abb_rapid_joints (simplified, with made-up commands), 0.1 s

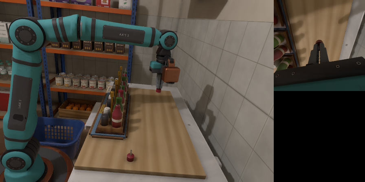R joints -13 7 86 0 87 88, 715 154 165, 1 0 -100, 97 26 1, 5. Camera 603 -657 472, 0 92 -39, 99 4 9
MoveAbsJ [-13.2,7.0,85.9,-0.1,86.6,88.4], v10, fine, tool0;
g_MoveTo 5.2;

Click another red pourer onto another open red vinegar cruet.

MoveAbsJ [-16.8,1.3,89.4,0.1,89.0,91.9], v400, fine, tool0;
g_MoveTo 0.5;
